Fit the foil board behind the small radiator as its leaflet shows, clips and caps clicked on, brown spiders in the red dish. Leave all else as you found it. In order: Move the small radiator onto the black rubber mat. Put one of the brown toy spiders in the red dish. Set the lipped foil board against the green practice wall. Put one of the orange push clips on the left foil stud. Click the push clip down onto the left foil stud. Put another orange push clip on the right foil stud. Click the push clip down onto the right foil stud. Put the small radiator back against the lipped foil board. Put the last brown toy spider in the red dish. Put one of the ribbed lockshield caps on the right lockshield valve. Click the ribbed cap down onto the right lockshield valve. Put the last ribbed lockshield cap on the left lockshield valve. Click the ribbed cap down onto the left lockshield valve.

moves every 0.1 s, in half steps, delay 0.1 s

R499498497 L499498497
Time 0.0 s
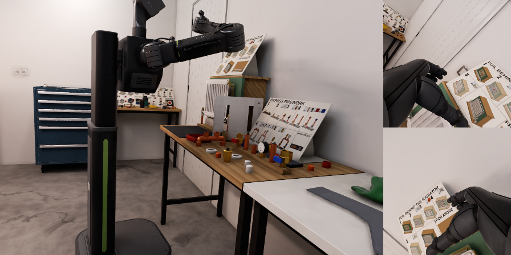C509 R534425618506508599599490494081t513490603i518589604m503590605r489590602l476588586e539451514 L495448688599508514514499401081t513510603i518411604m503411605r489410602l476412586e394480683

B500503501
B501511502
B501521503
R493500506 L493502506 B502532505
B502541508
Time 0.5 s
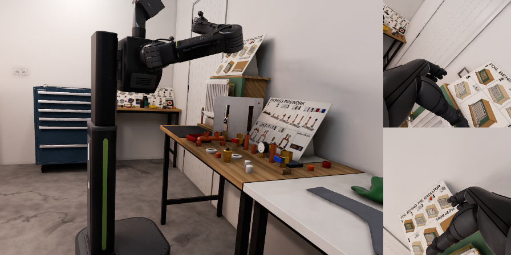C509 R531425625505508600599490495081t513490603i518589604m503590605r489590602l476588586e536451522 L491447695599508515515500401081t513510603i518411604m503411605r489410602l476412586e389480690

B503549509
B503555510
B503560510
B503562511
B504562511
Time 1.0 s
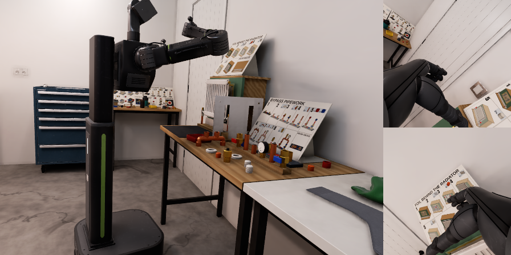C509 R515426657502508600599490499081t513490603i518589604m503590605r489590602l476588586e525451553 L472448724598508518518499402081t513510603i518411604m503411605r489410602l476412586e372480715

B504560511
B503556510
B502550509
B502543507
B502534506
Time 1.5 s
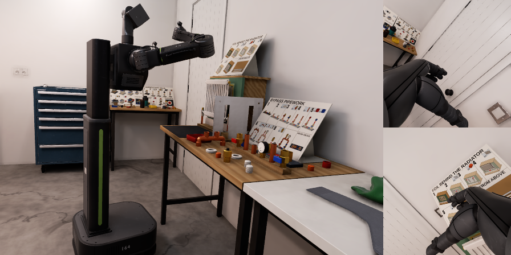C509 R498425686498508600599490503081t513490603i518589604m503590605r489590602l476588586e513451581 L454448752597508522522499402081t513510603i518411604m503411605r489410602l476412586e354480739

B502524504
B501513502
hold
hold
hold
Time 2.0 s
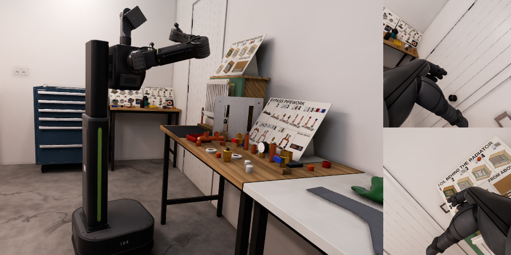C509 R495426692498508600599490503081t513490603i518589604m503590605r489590602l476588586e510451588 L450448758597508522522499403081t513510603i518411604m503411605r489410602l476412586e350480744

hold
hold
hold
hold
hold
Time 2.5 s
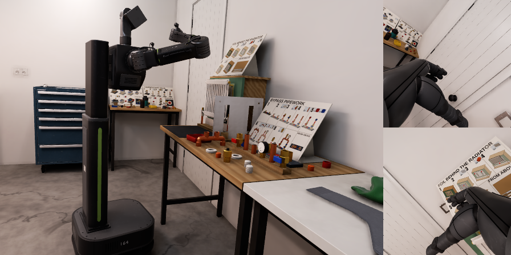C509 R495426692498508600599490503081t513490603i518589604m503590605r489590602l476588586e510451589 L450448758597508522523499403081t513510603i518411604m503411605r489410602l476412586e350480744

R522510490495494498500t500502501i500498501m500497500r500497500l500498501 L533488504505510509500t500498501i500502501m500503500r500503500l500502501
R544520489490488493500t500508501i500492501m500492500r500492500l500494503 L571478513509522519500t500492501i500508501m500508500r500509500l500506503
R564530489484482491500t500511501i500488501m500488500r500488500l500492504 L600470520515530526500t500489501i500512501m500512500r500512500l500508504
R574534486482480490500t500512500i500488500m500488500r500488500 L615468517518534530500t500488500i500512500m500512500r500512500
R573534484482480490500t500511500i500489500m500488500r500488500l501494503 L612472510518534528500t500489500i500511500m500512500r500512500l501506503
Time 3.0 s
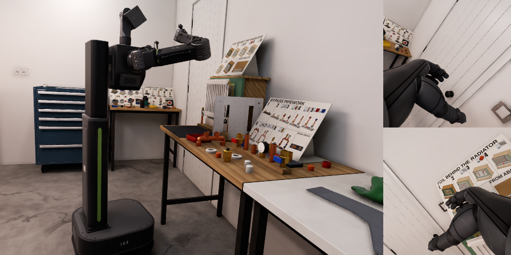C509 R503430691490516598598487512063t513501605i518576606m503578605r490578602l476580590e511455581 L463445761598520510508507401063t513499605i518424606m503423605r490422602l476420590e366486748

R569532482482480490500t500512500i500489500m500488500r500488500l501490502 L605478500518534528500t500488500i500511500m500512500r500512500l501510502
R566534483482480490500t500506500i500497500m500498500r500494500l500491501e495508452 L596488485519534526500t500494500i500503500m500502500r500506500l500510501
R566534483481480489500t501518498i500492499m500496499r500496500l500492500e494504458 L592500475521534527500t501482498i500508499m500504499r500504500l500508500
R567536481480482491500t500503500i500497500m500497500l499500499e494500464 L588510464522534525500t500497500i500503500m500503500l499500499
R568540480478486490500t500510498i500493499m500494499l500499500e495500472 L586518457522534525500t500490498i500507499m500505499l500500499
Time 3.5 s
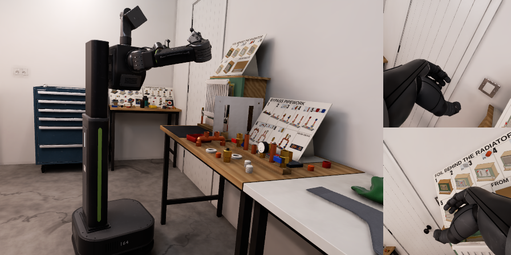C509 R517438688478530593594482529035t513519604i518564605m503567605r490566602l477568592e510458571 L484444758592539490481519404034t513481604i518436605m503433605r490434602l477432592e385484749

R565542476478488490500t499495500i500501500m500498500l500499500 L582524447522534525500t499505500i500499500m500502500l500501500
R561546474476490490500 L580530441522536525500
R557548470475494491500t500494501 L576536435521536522500t500506501
R552550470475496491500 L574540430521536522500e558494486
R549552469474500491500 L572544425523534523500e559490484
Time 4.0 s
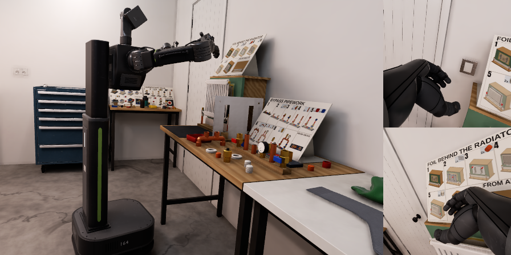C509 R531448683474547585591482538039t512514604i518565605m503565605r490566602l477567592e509458566 L501451746579556476454528416039t513486604i518435605m503435605r490434602l477433592e398482747

R548554466473502492500 L571546422523534523500
R544554465473504492500 L570548419523534523500
R540554463473506492500 L570548419523536523500
R536554463474506491500 L570548419523536521500
R534556462474508491500 L570548419523536521500
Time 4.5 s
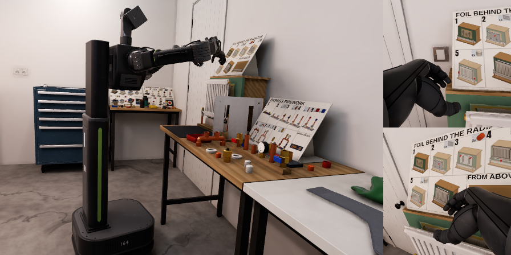C509 R540460676479563575591484539039t513513604i518565605m503565605r490566602l477567592e509459564 L516461729561573469430530435039t513487604i518435605m503435605r490434602l477433592e411480742

R534556462474508491500e498502490 L569548417522534520500
R534556462473510492500e497496492 L569550417521534522500
R534556462473510492500e498498495 L569550417523534523500
R530552465475508493500 L565546421522534520500
R521538477481506494500 L546532444516524514500
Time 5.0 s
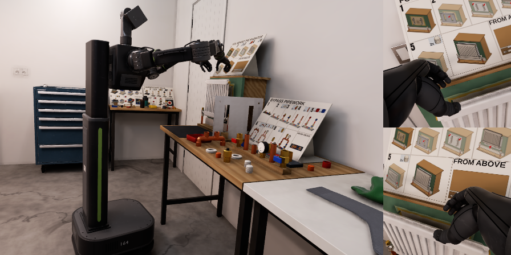C509 R548473668488577563592486536039t513513604i518565605m503565605r490566602l477567592e508460561 L530472712540586469412526460039t513487604i518435605m503435605r490434602l477433592e427477733

R510520487 L524518469
hold
hold
L495498502500500500500
hold
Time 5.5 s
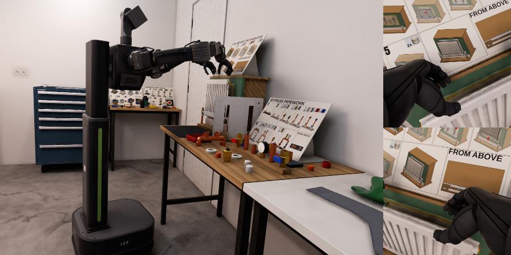C509 R550476666490580559593486535039t513513604i518565605m503565605r490566602l477567592e508460561 L533475709535589470409524466039t513487604i518435605m503435605r490434602l477433592e431476730

hold
hold
hold
R493496501 L493496501
hold
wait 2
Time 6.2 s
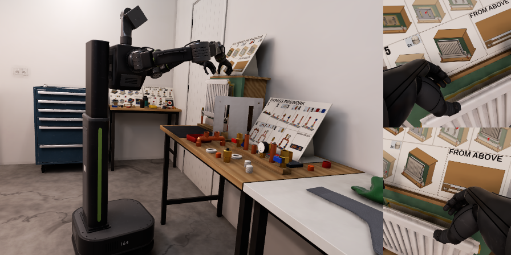C509 R550475666490580559593486535039t513513604i518565605m503565605r490566602l477567592e508460561 L533474709535589470409524466039t513487604i518435605m503435605r490434602l477433592e430476730

hold
R500514504 L501516503
R501530507 L504530506
R505542509 L506544507
R503544508 L503546508
R502544505 L502544505
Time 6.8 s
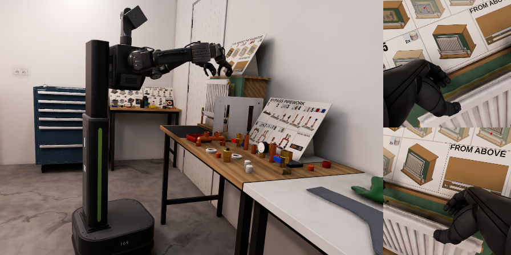C509 R550480667490580559593486535039t513513604i518565605m503565605r490566602l477567592e509462562 L534479710535589470409524466039t513487604i518435605m503435605r490434602l477433592e430479730

R498542504 L498542504
R497540501 L497540501
R496536500 L496540500
R496526498 L496528498e497512501
Le499500502
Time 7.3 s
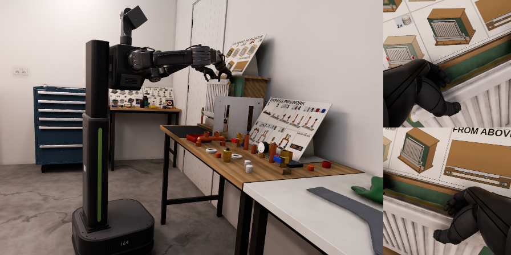C509 R551489668490580559593486535039t513513604i518565605m503565605r490566602l477567592e509466562 L535488710535589470409524466039t513487604i518435605m503435605r490434602l477433592e429484730

R497504501
hold
hold
hold
Rt500505500i500496500m500496500r500495500l500496500 Lt500495500i500505500m500504500r500505500l500504500
hold
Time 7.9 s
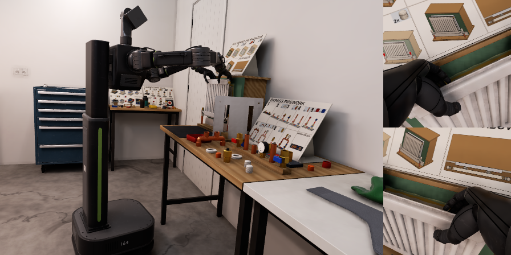C509 R551490668490580559593486535039t513514604i518565605m503565605r490566602l477567592e509466562 L535489710535589470409524466039t513486604i518435605m503435605r490434602l477433592e428484731

Rt500505500i500495500m500496500r500495500l500496500 Lt500495500i500505500m500504500r500505500l500504500
Rt500504500i500496500m500496500r500495500l500496500 Lt500496500i500504500m500504500r500505500l500504500
Rt500504500i500496500m500496500r500495500l500496500 Lt500496500i500504500m500504500r500505500l500504500
Rt500504500i500496500m500496500r500495500l500496500 Lt500496500i500504500m500504500r500505500l500505500
Rt500504500i500496500m500496500r500494500l500495500 Lt500496500i500499500m500504500r500505500l500505500
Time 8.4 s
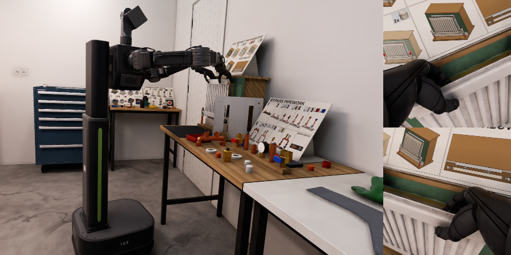C509 R551490668490580559593486535025t513521604i518558605m503558605r490557602l477560592e509466562 L535489710535589470409524466024t513479604i518442605m503442605r490443602l477440592e428484731

Rt500504500i500501500m500496500r500494500l500495500 Lt500496500i500499500m500504500r500505500l500505500
Rt500504500i500501500m500496500r500497500l500495500 Lt500496500m500504500r500503500l500505500
Rt500505499i500496500m500499500r500498499l500496500 Lt500494498i500504499m500501499r500502499l500503500
Rt502519493i500489497m500496498r500495498 Lt502480493i500511497m500504498r500504498
Rt503530486i499483494m500492496r501494498 Lt503469485i499517494m500508496r501506498l501503499
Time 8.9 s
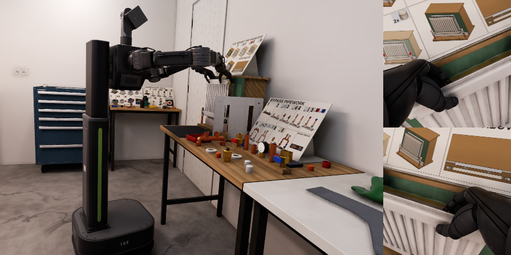C509 R551490668490580559593486535019t513524605i518556606m503555605r489554603l477554592e509466562 L535489710535589470409524466019t513476604i518443605m503445605r489446602l477445592e428484731

Rt504533483i499482493m500490496r501494498l501497499 L496498500t504467483i499517494m500509496
Rt504533483i499481493 Li499518494m501510497
Rm501490496 Lt504468484
Rr500493498
Lt503468484m500510496
hold
R496496498
R496490498 L496490500
R496482498 L496482500
R496468498 L496468500
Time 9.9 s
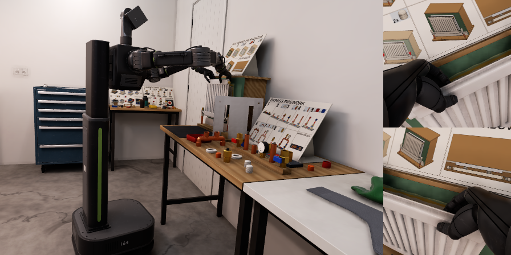C509 R551490668489580559592486536016t513526604i517555605m504554605r489553603l477553592e509466562 L535489710535589469409524466016t513474604i517445605m503446605r490446602l477446592e428483730

R493454497e499476506 L494454499
R481448494e497474501 L483448495
R467448486e496482494 L466446492
R450458480e493490482 L445460485
R432472477e490494474 L428472479
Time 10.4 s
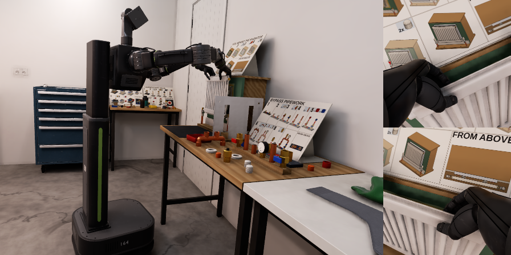C509 R549483667489580559592486536016t513526604i516555605m504554605r489553603l477553592e508462560 L533482709535589469409524466016t513475604i517445605m503446605r490446602l477446592e427480732

R414488478e488496468 L410488480
R400500484e490500474 L398498488
R390512498e496504489 L388510501
R383522512e503506508 L382522516
R381532528e511504529 L379532532
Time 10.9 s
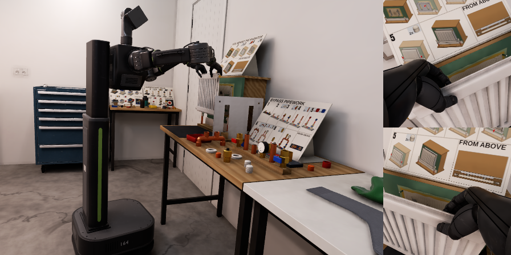C509 R531483664490580559592486535016t513526604i517554605m504554605r489553603l477553592e506463555 L515482706536588470409525466016t513475604i517445605m503446605r490446602l477446592e413484741

R378536538e518504549 L377538542
R379540543e522502560 L377540547
R378540545e524506580 L376542548
R378540545t504533483r501493497l500498500e523506591 L376540548
R380540544e520508603 L377542547
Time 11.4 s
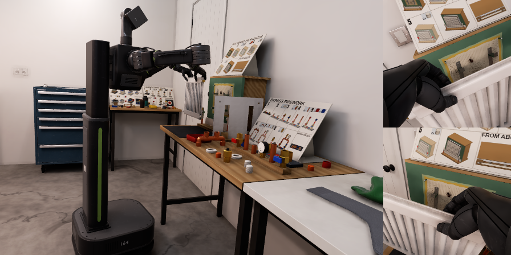C509 R507492673490580559592486535016t513526604i517554605m504554605r489553603l477553592e510464567 L491491715536588470409525466016t513475604i517445605m503446605r490446602l477446592e386488748

R385542543e515498609 L382542544
R394544539499500502500e508484611 L392544542
R412546531l501497499e499474602 L410546535
R432548520e496476583 L430548524
R458548510e493482560 L455548513
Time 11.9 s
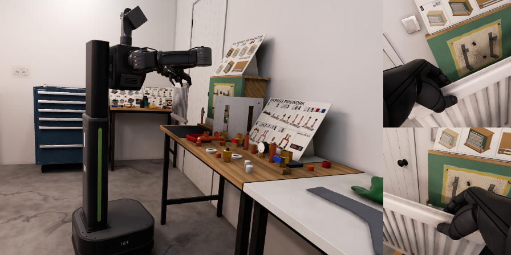C509 R485502682489580559593486535016t512525604i516554605m504554605r489553602l476553592e512462588 L469501724536588469409525466016t513475604i517445605m503446605r490446602l477446592e358483746

R479544502e495492537 L476544505
R493536497 L489536500502498501500
R498526495 L497526497
R499512493 L497512497
hold
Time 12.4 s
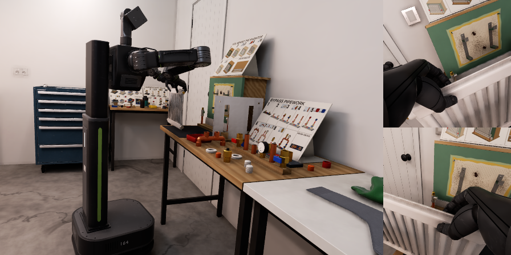C509 R481511683489580559592487536016t512525604i516554605m504554605r489553602l476553592e512462593 L465511726535589470409524466016t513475604i517445605m503446605r490446602l477446592e354484745

hold
hold
hold
R500500496t502526489i500487495m500493497r501495498l501498500 Lt504470486i501515495m500509496r500506498l500502500
Rt501509497i500495499m500498499r500498500l500499500 Lt503475490i501512496m500507497
R500498496t500499500i500501500m500501500r500501500l500501500 Lt502478491i500511496m500506497r500505498
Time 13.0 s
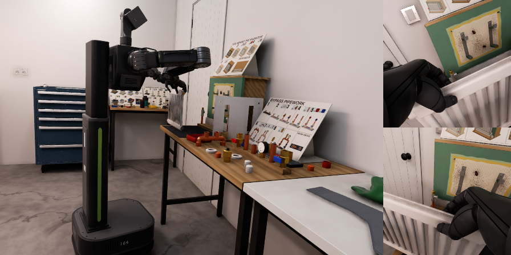C509 R481512683489580559592487536017t512525604i516554605m503554605r489553602l477553592e512463593 L465511726535589470409524466017t513475604i518445605m503446605r489446602l476445592e354484745

Rt500499500r500502500l500502500 Lt502480493i500509498
Rt500499500i500502500m500502500r500502500l500503500 Lt502482494i500507498m501505498r500504499
Rt500499500i500503500m500503500r500503500l500503500
R499498497501500498500t500495499i500506500m500506500r500507500l500507500
Rt500492499i500507500m500507500r500508500l500510500 Lt502479493i499508498
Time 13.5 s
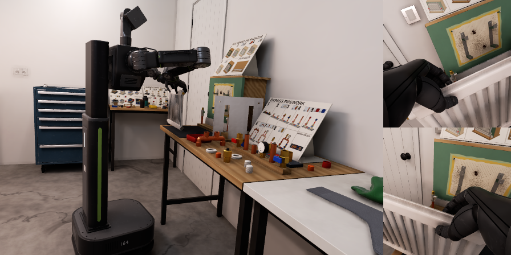C509 R481512683489580559593487535024t513521605i517557605m503557605r489556602l477556592e512463593 L465511726535589470409524465018t513476604i518445605m504446605r489447603l476446592e354484745

Rt500494500i501504500 Lt502476491i499509497r501505498l501502500
Rt500497500i501502500l500504500 Lt502475490i499510496m500506497
Ll501503499
Rt500501500 Li500510497
R498494495 Lt503473488i500511496
R498478495 Lt503471487i500512496m500507497l501502500
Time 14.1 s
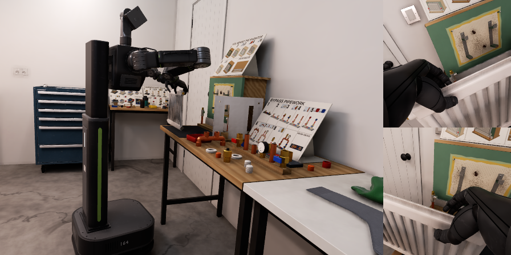C509 R481512683490580559592486535036t512515604i517563605m503563605r489563602l477566592e512463594 L465511726535589470409524466017t513476604i518445605m503446605r489447602l477446592e354484745

R500460496e497470492 Lt503472488
R503442493e490440487
R507432488e486426477
R519428476e487432451 Lt503474489i499511496m501506497
R530432465
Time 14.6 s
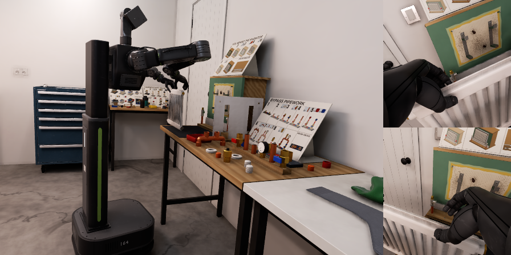C509 R483501682490580559592486535035t512515604i517563605m503563605r489563602l477566592e510452590 L465511726535589470409524466017t513475604i518445605m503446605r489447602l477446592e354483745

R527452468 Lt502475490i500511497
hold
R504490491
hold
Lt502476491i499510497m500506498l500502499
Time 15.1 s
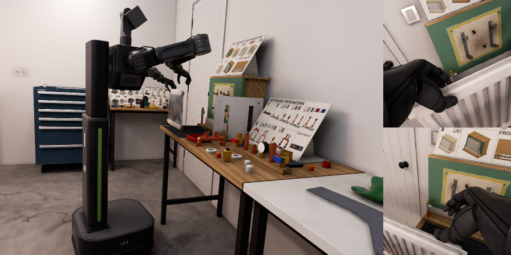C509 R486495678490580559592486535035t512515604i517563605m503563605r489563602l477566592e509449582 L465511726535589470409524465017t513476604i518445605m504446605r489447602l477446592e354483745

Lt502477491r500504498
Li499509497m500505498
Lt502478492
R501500494
Lr501503499
hold
R500498496
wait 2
Ri500501500
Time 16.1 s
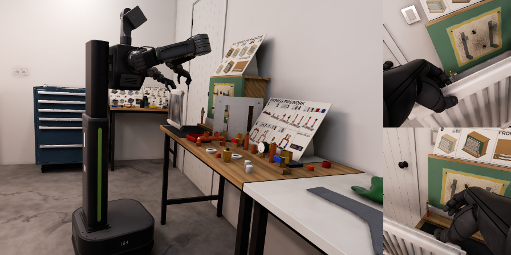C509 R486495678490580559592486535035t512515604i517563605m503563605r489563602l477566592e509449581 L465511726535589470409524465017t513476604i518445605m503446605r490447602l477446592e354483745

Rt500496501i499506501m500494497r501497499l500499500
Rt500487501i498515501m501480485r501485491l502490498
Rt500479500i496521499m501477472r502473475l504475488
Rt500479498i496518497m501484467r502476462l505469470
Ri498511498m501493475r502487468l503481465
Ri499504499l501493475
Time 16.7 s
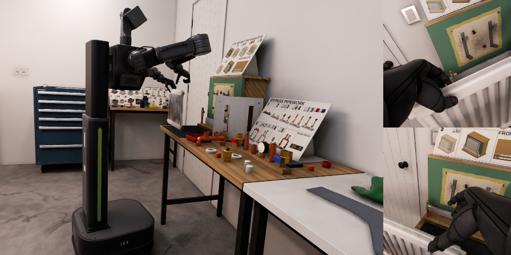C509 R486495678490580559592486535059t512491604i513588604m505538568r492533564l482533563e509449581 L465511726535589470409524465017t513476604i518445605m503446605r490447602l477446592e354483745

Rm500499495
Rr500500496l501500495
Rm500500499r500501496l500501497
Lt503477491l501502500
hold
hold
